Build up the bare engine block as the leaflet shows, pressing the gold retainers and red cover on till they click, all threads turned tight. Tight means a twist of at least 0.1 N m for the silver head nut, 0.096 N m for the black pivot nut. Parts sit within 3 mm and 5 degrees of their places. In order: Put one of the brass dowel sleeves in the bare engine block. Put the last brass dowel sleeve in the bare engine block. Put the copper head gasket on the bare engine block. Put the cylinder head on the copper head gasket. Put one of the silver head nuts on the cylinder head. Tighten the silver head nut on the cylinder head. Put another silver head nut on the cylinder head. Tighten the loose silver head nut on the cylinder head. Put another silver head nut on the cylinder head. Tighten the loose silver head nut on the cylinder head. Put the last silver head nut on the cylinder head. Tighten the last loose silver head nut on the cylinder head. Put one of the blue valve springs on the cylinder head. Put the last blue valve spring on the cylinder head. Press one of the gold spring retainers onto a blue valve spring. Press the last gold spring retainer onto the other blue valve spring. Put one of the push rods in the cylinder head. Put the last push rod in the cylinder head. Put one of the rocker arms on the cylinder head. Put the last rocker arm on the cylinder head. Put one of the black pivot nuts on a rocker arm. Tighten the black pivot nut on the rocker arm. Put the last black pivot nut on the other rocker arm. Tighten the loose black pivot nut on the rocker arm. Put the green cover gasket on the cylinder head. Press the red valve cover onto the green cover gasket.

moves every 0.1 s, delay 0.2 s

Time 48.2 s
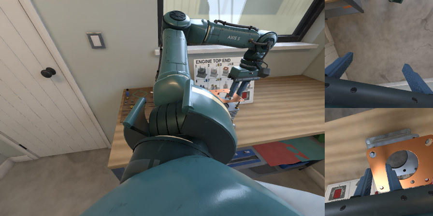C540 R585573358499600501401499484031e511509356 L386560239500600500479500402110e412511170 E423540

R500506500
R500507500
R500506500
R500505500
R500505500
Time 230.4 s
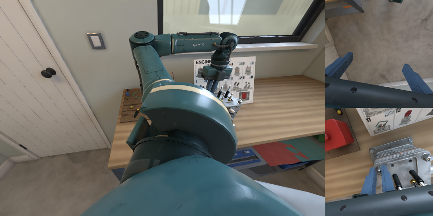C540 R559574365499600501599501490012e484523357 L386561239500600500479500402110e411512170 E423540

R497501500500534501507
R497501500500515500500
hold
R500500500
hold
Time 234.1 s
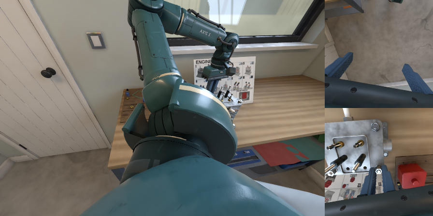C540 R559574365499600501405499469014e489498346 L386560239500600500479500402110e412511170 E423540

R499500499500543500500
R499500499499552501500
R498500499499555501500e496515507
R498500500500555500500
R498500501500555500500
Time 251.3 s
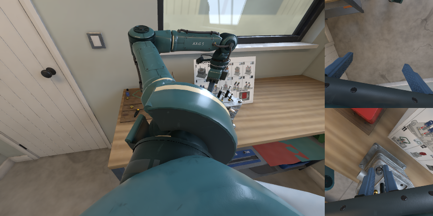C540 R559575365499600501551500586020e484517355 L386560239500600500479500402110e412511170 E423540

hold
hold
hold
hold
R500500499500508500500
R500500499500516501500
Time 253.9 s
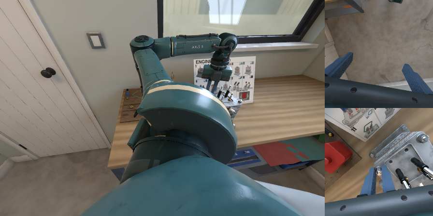C540 R559575365500600501592501461014e484524357 L386560239500600500479500402110e411511169 E423540

R496500498499520501500e501500500
R496500498499518502500e499500500
R496500498500511502500
hold
R496500499499501501500
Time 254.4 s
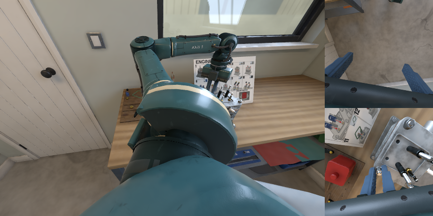C540 R559575365500600501576501435014e484524357 L386560239500600500479500402110e411511169 E423540

hold
hold
R495500499500507501500
R495500499500515501500
R495500499499518502500
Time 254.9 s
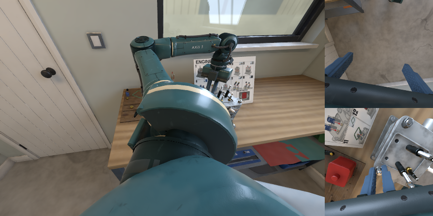C540 R559575365500600501570501429014e484525357 L386560239500600500479500402110e411511169 E423540

R495500499499518502500
R495500499500518502500
R495500499500517502500
R496500500500511501500
R496500500
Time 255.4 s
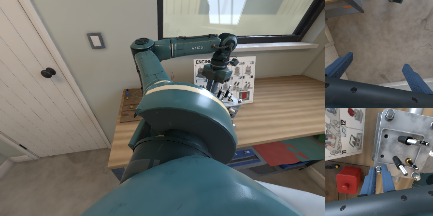C540 R559575364500600501547501411014e484526357 L386560239500600500479500402110e411511170 E423540

hold
hold
R499500500500500500500
hold
hold
hold
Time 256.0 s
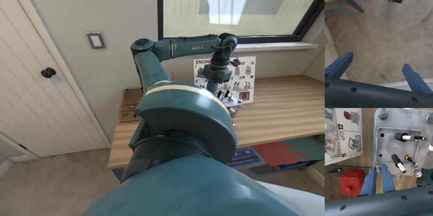C540 R560575364500600501543501410014e484526357 L386560239500600500479500402110e412511170 E423540

R500500500
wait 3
R500500500500500500510
R500500500500500500506
hold
hold
R499500500500494501500
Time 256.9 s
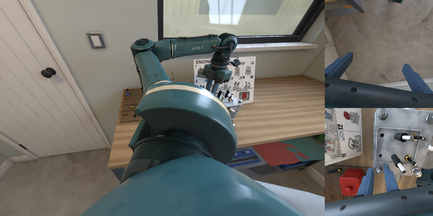C540 R560575364500600501543501410020e484526357 L386560239500600500479500402110e412511170 E423540

R498500500500474501500
R497500500500455501500
R498500500500446500500
R500500500500445500500
R500500500500445500500
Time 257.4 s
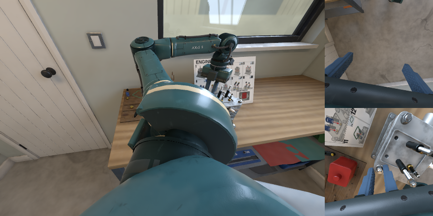C540 R559575364499600501586502448020e484524357 L386560239500600500479500402110e412511170 E423540

R500500500500445500500
R500500500500445500500
R500500500500445500500
R500500500500445500500
R500500500500451500500
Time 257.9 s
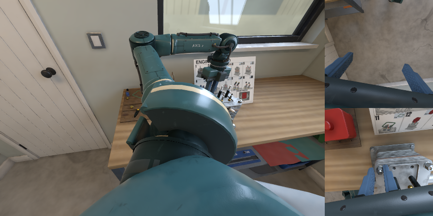C540 R559575364499600501588501548020e484520356 L386560239500600500479500402110e412511170 E423540

R500500500500470500500
R500500500500490500500
R500500500
R500500500500500500480
hold
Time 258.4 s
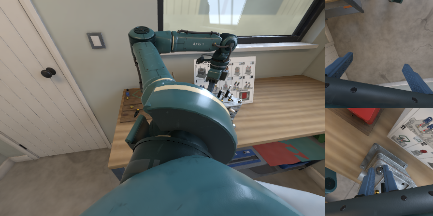C540 R559575364499600501556500583020e484518355 L386560239500600500479500402110e412511170 E423540

hold
hold
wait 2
R500500499500508500500
R500500499500516500500
R499500499500520500500
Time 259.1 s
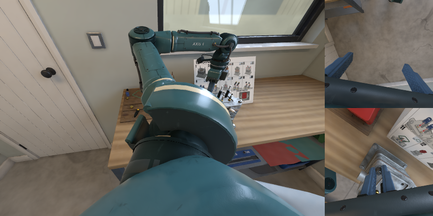C540 R559575365499600501557500582014e484518355 L386560239500600500479500402110e412511170 E423540

R499500499500520500500
R499500499499519501500e501499500
R499500499499519501500
R499500498500520500500
R499500498500519500500
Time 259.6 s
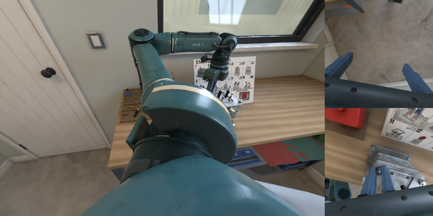C540 R559575365499600501582501557012e484519355 L386560239500600500479500402110e411511170 E423540

R499500498500515501500
R500500499500499500500
hold
hold
hold
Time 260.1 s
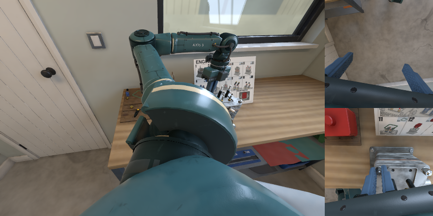C540 R559575365499600501591500542012e484520356 L386560239500600500479500402110e412511170 E423540

hold
R500499500500506500500
R500500500500512500500
R499500500500509500500
R499500500500504500500
hold
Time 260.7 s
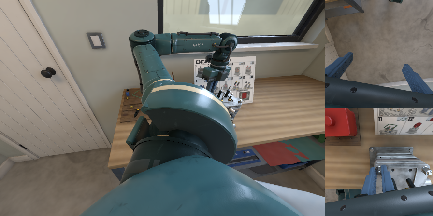C540 R559575365499600501594500534012e484520356 L386560239500600500479500402110e412511170 E423540

hold
R499500500500501500510
R499500500500501500507
R500499500
hold
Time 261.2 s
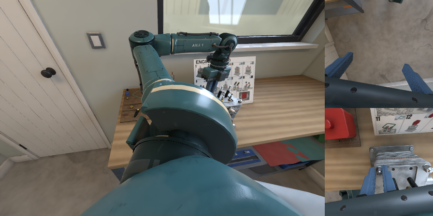C540 R559575365499600501595500532019e484521356 L386560239500600500479500402110e412511170 E423540

hold
hold
R500490500
R497481500500500500514
R486481505
R474487510
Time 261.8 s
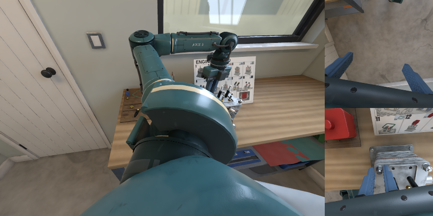C540 R558570365500600501595500532025e484520356 L386560239500600500479500402110e412511170 E423540

R464500514500501500500
R458513517
R455519518
R455520518500501500500
R455520518e472506481
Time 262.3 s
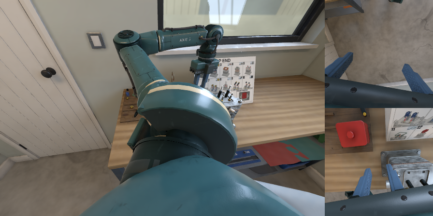C540 R539572373500600501595500531033e467522348 L386560239500600500479500402110e412511170 E423540

R455520518500501501500
R455519518500501501500
R456519518500501500500
R455519518500501500500
R455519518
